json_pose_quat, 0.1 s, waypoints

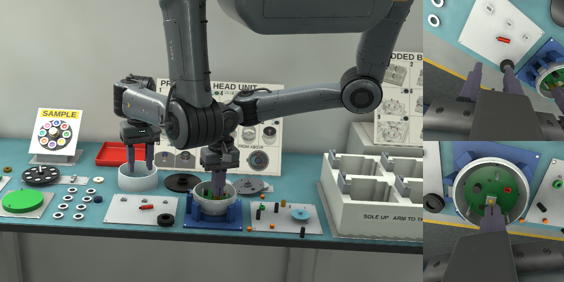R 218 70 89, 0 0 -100, 5 -100 0, 1. L 276 271 156, 0 0 -100, 7 -100 0, 38. Base. Camera -968 487 780, 87 -29 -40, -30 -95 4
{"right": {"position": [0.218, 0.070, 0.089], "rotation": [0.001, -1.000, -0.023, 0.000], "gripper": 0.001}, "left": {"position": [0.276, 0.271, 0.156], "rotation": [0.001, -0.999, -0.033, 0.000], "gripper": 0.038}, "base": [0.000, 0.000, 0.000]}

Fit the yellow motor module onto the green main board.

{"right": {"rotation": [0.000, -1.000, -0.022, 0.001], "gripper": 0.009}, "left": {"rotation": [0.001, -1.000, -0.031, 0.000]}}
